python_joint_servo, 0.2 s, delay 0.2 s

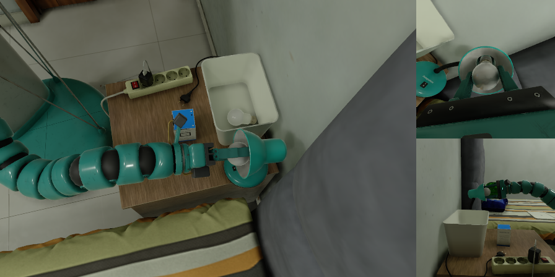R joints -38 12 25 22 58 -15 -83, 797 127 243, 74 64 -19, 30 -8 95, 53. Torso joints 325. Camera 852 -116 900, -19 33 -92, 85 52 1
arm.servo_j([-0.661, 0.207, 0.445, 0.376, 1.010, -0.258, -1.445])
arm.gripper.move(0.053)
torso.move(0.325)

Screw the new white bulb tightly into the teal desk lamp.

arm.servo_j([-0.599, 0.212, 0.387, 0.386, 0.950, -0.269, -0.572])
arm.gripper.move(0.050)
